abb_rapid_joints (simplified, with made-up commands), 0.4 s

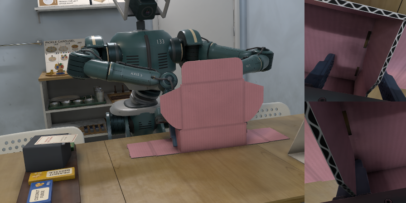R joints 91 14 -105 93 65 -73 88, 514 -4 20, 41 -1 -91, 3 100 0, 2. L joints 75 51 -83 109 65 -77 55, 498 205 28, 32 -3 -95, 9 100 -1, 69. Torso joints 261. Base. Camera 1561 -309 398, -95 21 -21, 23 97 -6
T_ROB_R: MoveAbsJ [90.8,13.6,-104.9,93.0,64.7,-72.9,88.0], v10, fine, tool0;
T_ROB_R: g_MoveTo 2.5;
T_ROB_L: MoveAbsJ [75.3,50.6,-83.1,108.9,64.8,-77.4,54.8], v10, fine, tool0;
T_ROB_L: g_MoveTo 69.4;
Set_torso [261.4];
Set_base [0.0,0.0,0.0];

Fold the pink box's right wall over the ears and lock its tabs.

T_ROB_R: MoveAbsJ [90.1,13.3,-105.1,92.1,65.3,-72.3,87.0], v10, fine, tool0;
T_ROB_R: g_MoveTo 0.0;
T_ROB_L: MoveAbsJ [72.4,57.5,-83.3,118.5,54.5,-71.8,59.9], v100, fine, tool0;
T_ROB_L: g_MoveTo 59.5;
Set_base [-0.1,0.0,0.0];
